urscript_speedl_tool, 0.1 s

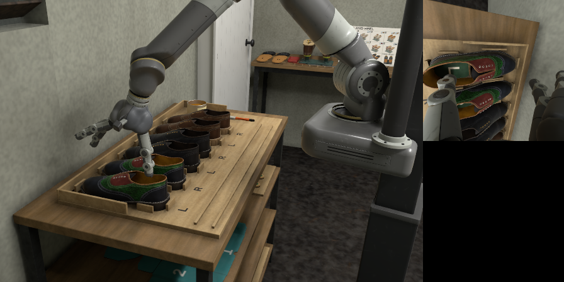R -248 487 1049, -33 94 11, -89 -34 30, 152, tips 0 -93 176, 30 124 157, 0 90 178, -30 125 157. Base. Camera 641, 1 39 92, 100 -2 0

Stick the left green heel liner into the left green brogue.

speedl(in_tool([0.001, -0.040, 0.104, 0.00, 0.00, 0.00]), a=5)
rq_move(0)
set_thumb([0.000, 0.000, 0.000])
set_index([0.000, 0.000, 0.000])
set_middle([0.000, 0.000, 0.000])
set_ring([0.000, 0.000, 0.000])
set_base([0.000, 0.000, 0.00])
